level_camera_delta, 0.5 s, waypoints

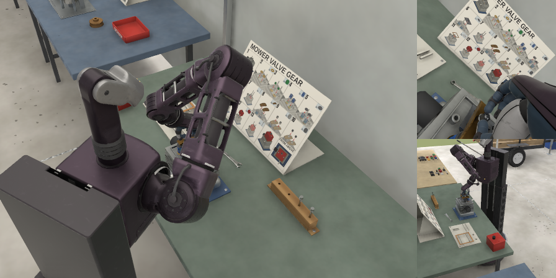R -54 894 915, 0 100 0, 84 0 55, 5, tips 15 27 91, 15 52 92, 5 36 63, -8 34 55, -18 32 50. Base. Camera 1080, 1 70 71, 100 -1 0

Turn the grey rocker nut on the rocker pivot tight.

R500500500500500500495t501513493i503483492m501500498r500500498l500500499
